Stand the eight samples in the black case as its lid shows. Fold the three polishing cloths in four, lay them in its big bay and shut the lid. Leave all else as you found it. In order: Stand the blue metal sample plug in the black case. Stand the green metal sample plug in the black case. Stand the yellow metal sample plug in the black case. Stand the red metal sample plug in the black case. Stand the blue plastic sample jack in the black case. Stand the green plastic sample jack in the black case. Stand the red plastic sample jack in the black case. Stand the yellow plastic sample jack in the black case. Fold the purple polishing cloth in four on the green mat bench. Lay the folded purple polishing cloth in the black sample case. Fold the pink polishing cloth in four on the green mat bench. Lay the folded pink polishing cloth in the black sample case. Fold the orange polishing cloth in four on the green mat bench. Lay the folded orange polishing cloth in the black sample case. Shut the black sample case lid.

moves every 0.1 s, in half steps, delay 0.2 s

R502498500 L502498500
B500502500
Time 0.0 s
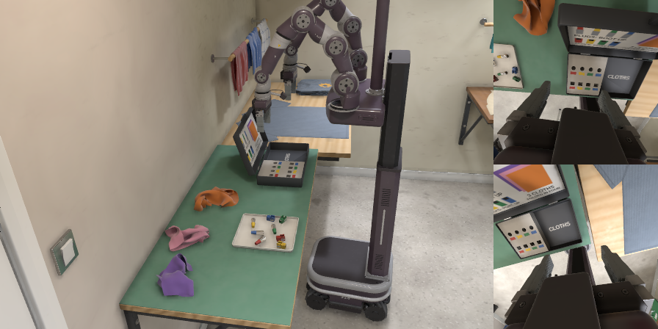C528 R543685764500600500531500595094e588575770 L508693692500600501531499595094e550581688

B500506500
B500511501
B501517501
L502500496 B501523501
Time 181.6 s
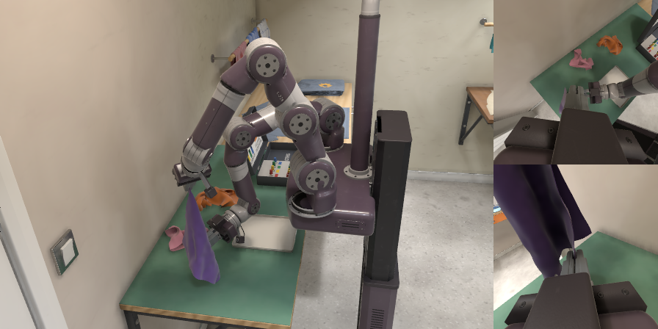C528 R446729528427531439436500576006e485643563 L446666526471577557589500545002e507569496

hold
hold
hold
hold
hold
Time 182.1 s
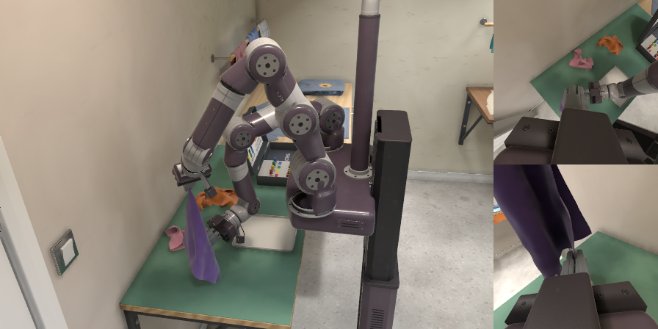C528 R446729528427531439436500576006e485643563 L446666526471577557589500545002e507569496

hold
hold
hold
hold
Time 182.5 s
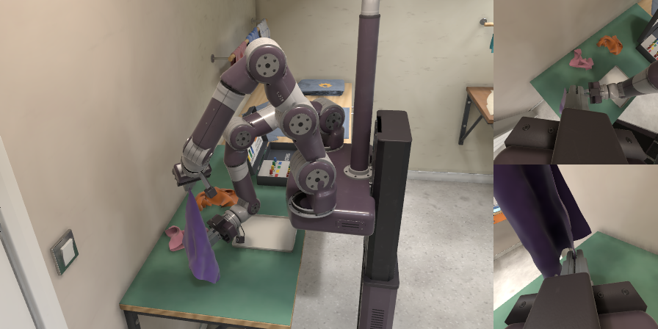C528 R446729528427531439436500576006e485643563 L446666526471577557589500545002e507569496

hold
hold
hold
hold
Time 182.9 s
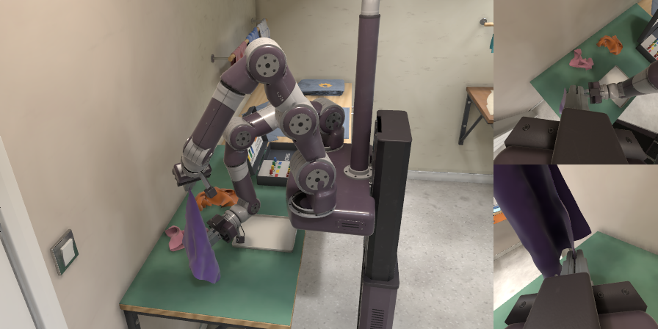C528 R446729528427531439436500576006e485643563 L446666526471577557589500545002e507569496

hold
hold
hold
hold
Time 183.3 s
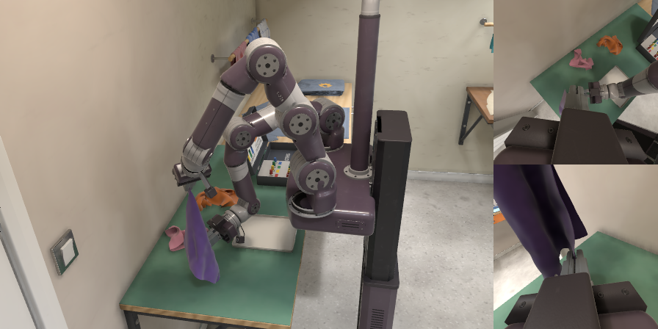C528 R446729528427531439436500576006e485643563 L446666526471577557589500545002e507569496

hold
hold
hold
hold
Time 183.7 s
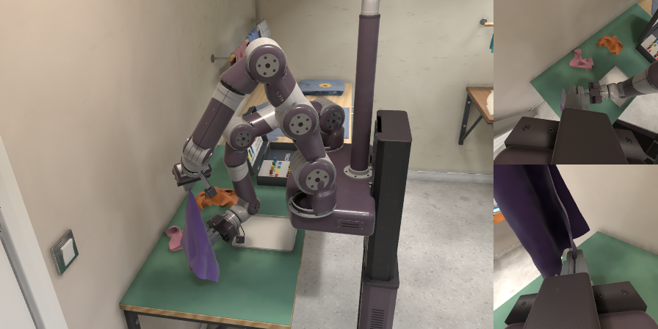C528 R446729528427531439436500576006e485643563 L446666526471577557589500545002e507569496

hold
hold
hold
hold
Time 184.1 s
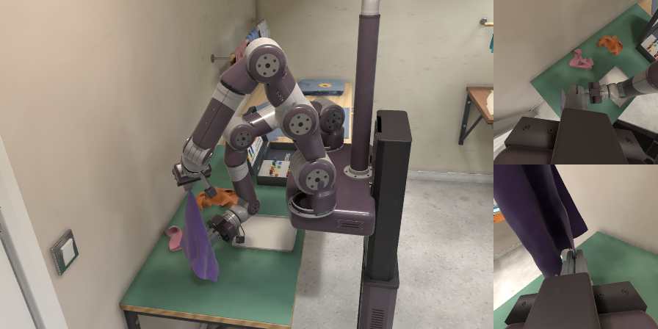C528 R446729528427531439436500576006e485643563 L446666526471577557589500545002e507569496

hold
hold
hold
hold
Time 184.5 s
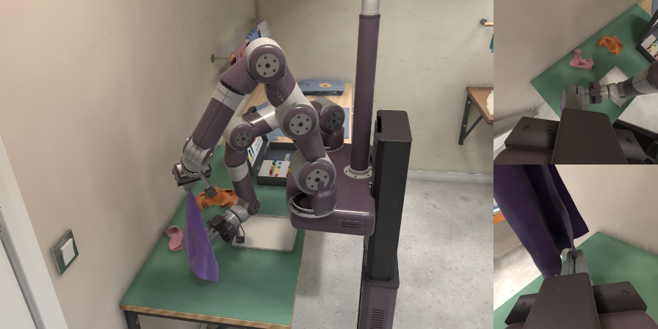C528 R446729528427531439436500576006e485643563 L446666526471577557589500545002e507569496

hold
hold
hold
hold
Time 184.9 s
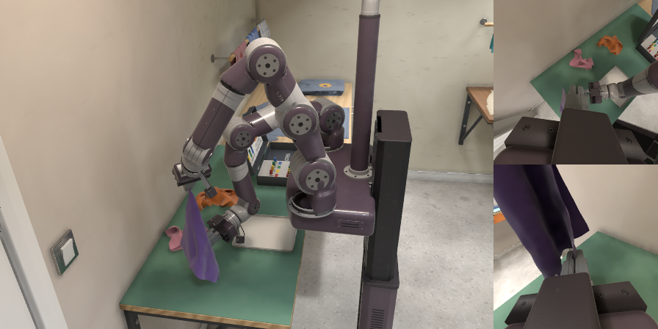C528 R446729528427531439436500576006e485643563 L446666526471577557589500545002e507569496

hold
hold
hold
hold
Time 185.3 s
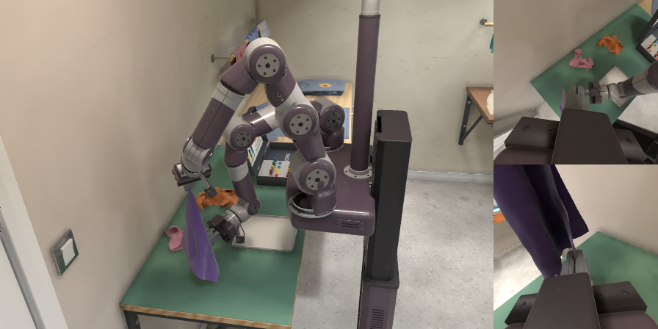C528 R446729528427531439436500576006e485643563 L446666526471577557589500545002e507569496

hold
hold
hold
hold
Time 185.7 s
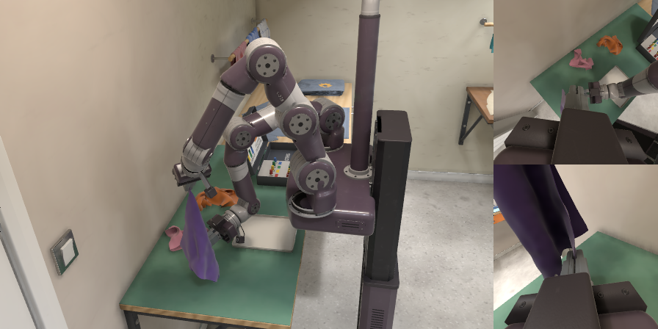C528 R446729528427531439436500576006e485643563 L446666526471577557589500545002e507569496

hold
hold
hold
hold
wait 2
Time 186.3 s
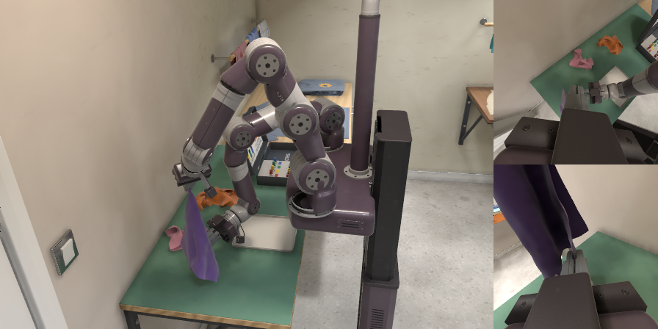C528 R446729528427531439436500576006e485643563 L446666526471577557589500545002e507569496

hold
hold
hold
hold
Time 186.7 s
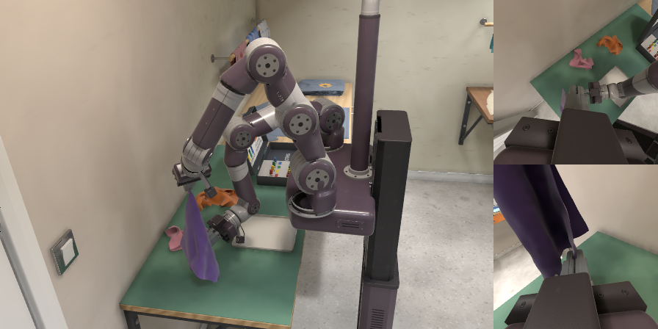C528 R446729528427531439436500576006e485643563 L446666526471577557589500545002e507569496

hold
hold
hold
hold
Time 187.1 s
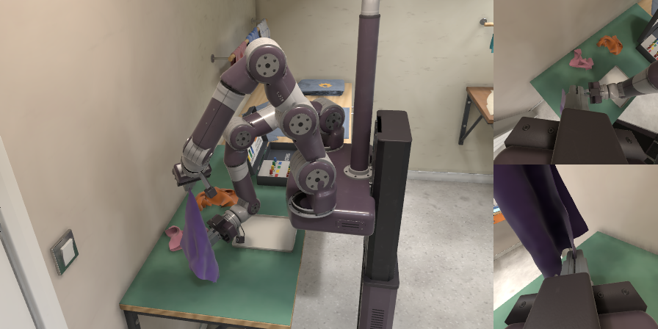C528 R446729528427531439436500576006e485643563 L446666526471577557589500545002e507569496

hold
hold
hold
hold
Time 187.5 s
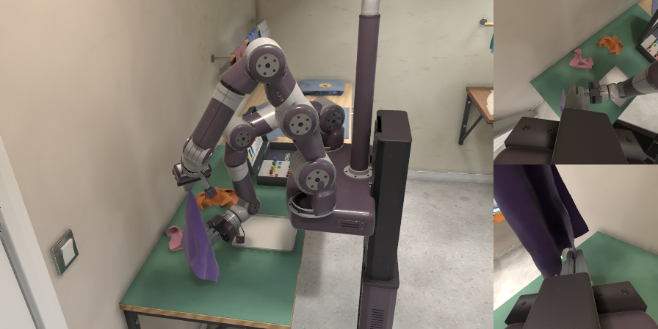C528 R446729528427531439436500576006e485643563 L446666526471577557589500545002e507569496

hold
hold
hold
hold
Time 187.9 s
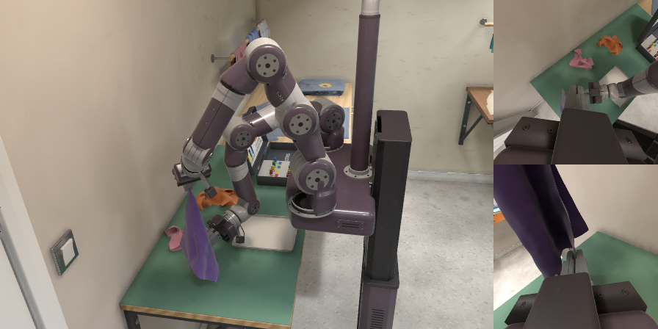C528 R446729528427531439436500576006e485643563 L446666526471577557589500545002e507569496

hold
hold
hold
hold
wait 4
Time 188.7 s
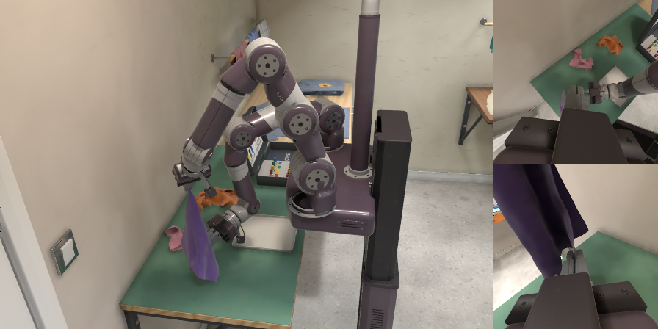C528 R446729528427531439436500576006e485643563 L446666526471577557589500545002e507569496

hold
hold
hold
hold
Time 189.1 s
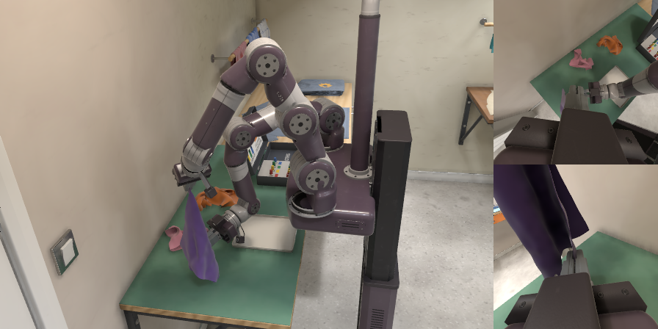C528 R446729528427531439436500576006e485643563 L446666526471577557589500545002e507569496

hold
hold
hold
hold
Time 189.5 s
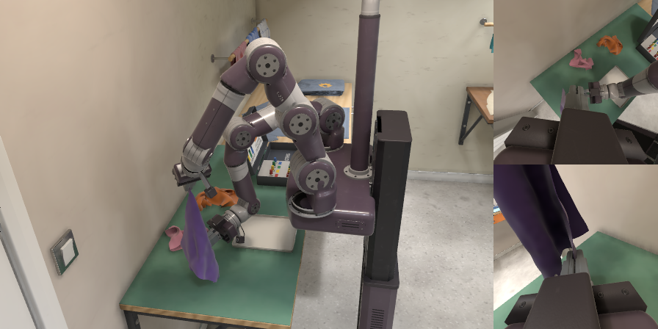C528 R446729528427531439436500576006e485643563 L446666526471577557589500545002e507569496

hold
hold
hold
hold
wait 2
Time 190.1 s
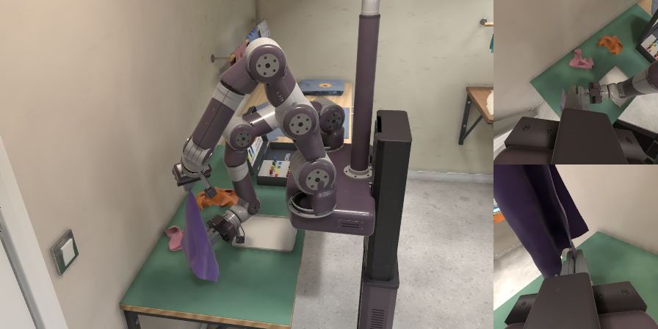C528 R446729528427531439436500576006e485643563 L446666526471577557589500545002e507569496

hold
hold
hold
hold
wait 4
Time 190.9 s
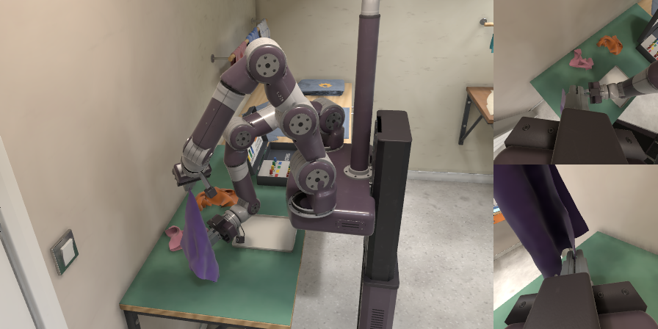C528 R446729528427531439436500576006e485643563 L446666526471577557589500545002e507569496

hold
hold
hold
hold
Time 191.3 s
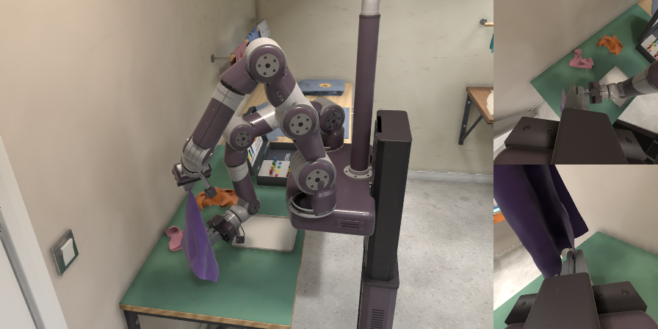C528 R446729528427531439436500576006e485643563 L446666526471577557589500545002e507569496

hold
hold
hold
hold
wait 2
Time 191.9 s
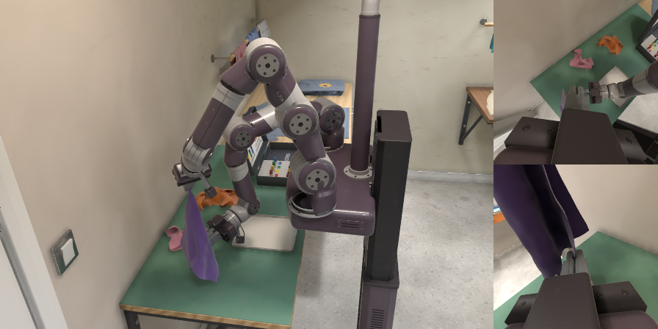C528 R446729528427531439436500576006e485643563 L446666526471577557589500545002e507569496

hold
hold
hold
hold
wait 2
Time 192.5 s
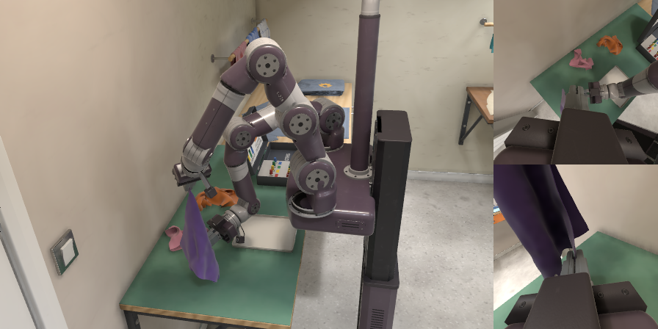C528 R446729528427531439436500576006e485643563 L446666526471577557589500545002e507569496

hold
hold
R503496508504498498500 L502500500500490500500
R506494513505496495500 L502500496502480500500
R506490519509492491500 L501500494502472500500
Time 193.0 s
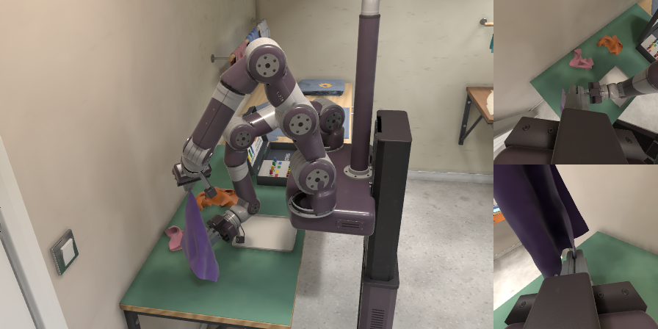C528 R446729528428532439435500576006e485642563 L445666525469577556588500548002e507569497

R509488523511490489500 L499500492500466500500
R509488525511490487500 L499500490500462500500
R509488525511490487500 L499500490500462500500
R509484525512488486500 L501502490500462500500
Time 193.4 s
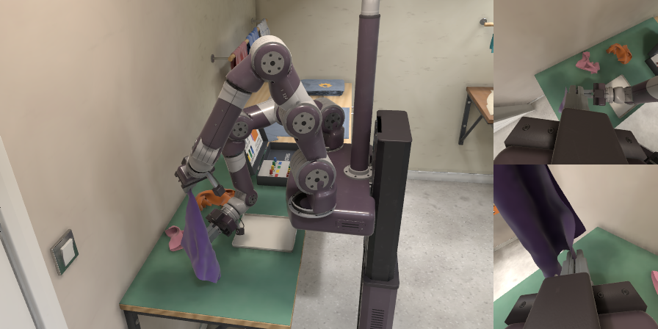C528 R447727533434541437431500572006e484635569 L445667523458576549574499567002e511568498

R509482527513488488500 L501504488500462500500
R511482529513490488500 L503502488500462500500
R513482529513490488500 L503502488500462498500
R513480529513490488500 L505504487500462498500
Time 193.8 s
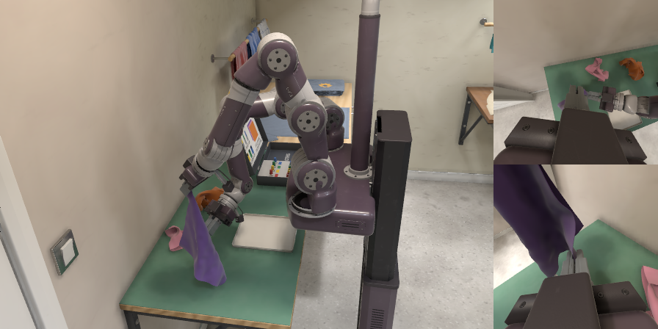C528 R449724538443552437426500567006e483625576 L444668520446576536553498585002e515567499

R513480529513490490500 L505504487500464498500
R513480527513490490500 L505504487500466498500
R515480522511490491500 L505504487498466498500
R515480520509492491500 L507504489500470498500
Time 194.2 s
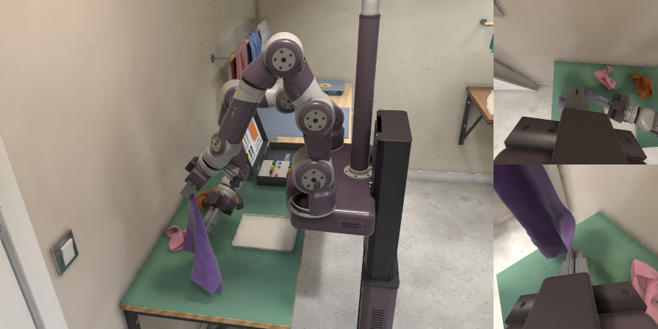C528 R452720544452562438421499561006e485616581 L445669518440577521530497595002e519568501

R512480517509492493500 L509502493502476498500
R512482515509494495500 L509502493502478498500
R512484517507494495500 L507504493500476498500
R515480520509492493500 L507506487500470498500
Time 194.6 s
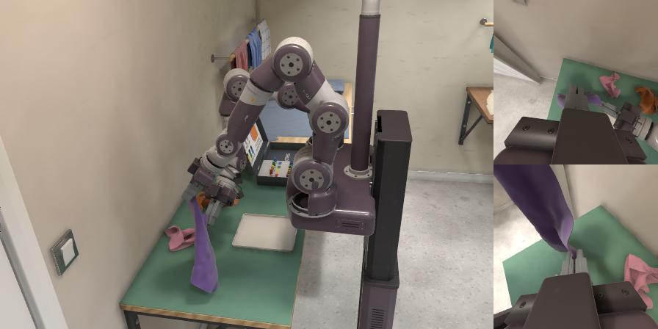C528 R454716548458569441418499557006e488609584 L446670516439578510511496599002e523571502

R517476524513490490500 L508510485500466496500
R521472524513490490500 L512510484500462496500
R525470521513490490500 L518512482500462496500e482498516
R526470517513488492500 L520512482499462494500e488504514
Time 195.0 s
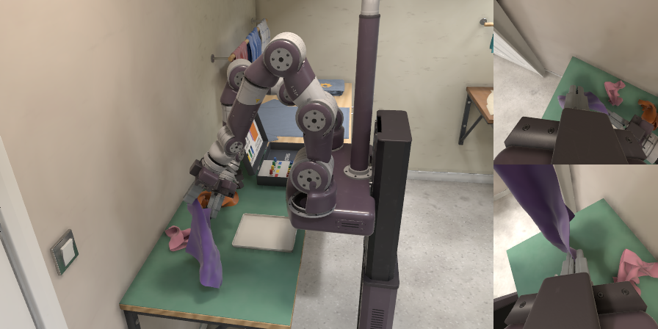C528 R457712553466575444415500552006e491601587 L447672513440580496488496599002e517568505

R528470515515488492500 L520514482501462494500e488506514
R528470513515490492500 L520514484501462494500e486506514
R526470513513490492500 L520514484503462494500e487508512
R525472511513490492500 L522514483503462494500e489508509
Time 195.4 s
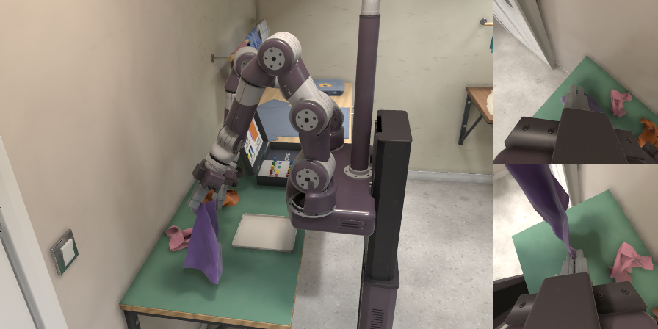C528 R462706556474583450411499546006e497592587 L451676509447583481461497592002e515569508

R529474509513490492500 L524516483503462494500
R531474504513490492500 L526516483503464494500
R530474502515488492500 L526516483505464491500
R530476502515488494500 L526516483505464491500
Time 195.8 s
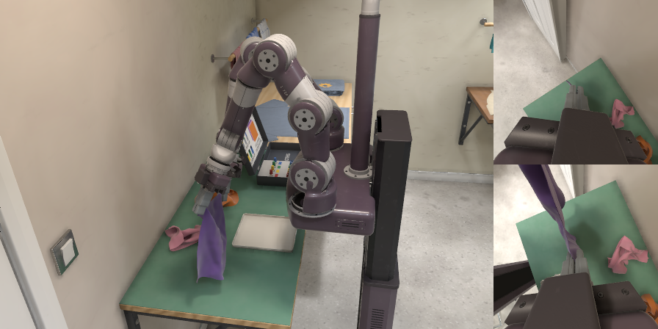C528 R468700558481588457408499539006e503585586 L456679506458586470438497578002e512570510

R532478500513490494500 L526518481505462493500
R532480498513490492500 L528518483505462493500
R532480498513490494500 L530518482507464493500
R532482498515490494500 L530518482509464493500
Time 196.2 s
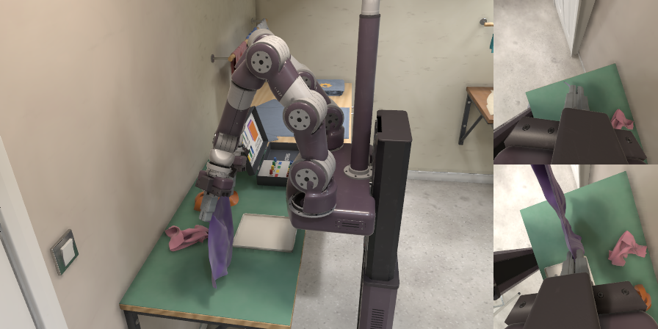C528 R473695559487593465405499532006e510580584 L461683502472589464419498559002e508571511

R532484496515490494500 L530518482509464495500
R532486494514490496500 L530518484507464495500
R532486494514490496500 L528518485507466495500
R526488497512492497500 L523514487508472497500
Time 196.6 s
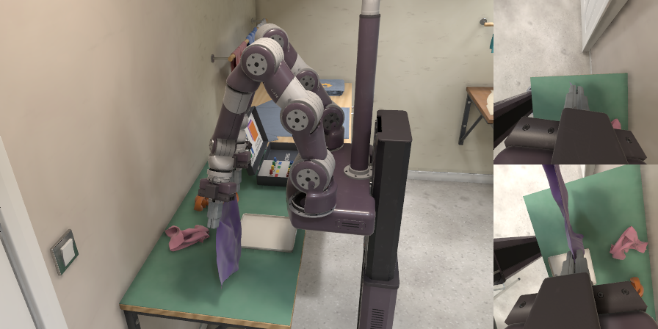C528 R480692558493597475403499525006e516576581 L468688498487593465406499533002e504572510

R520490500508494497500 L519510490506480497500
R512494501 L511504495502490498500
hold
hold
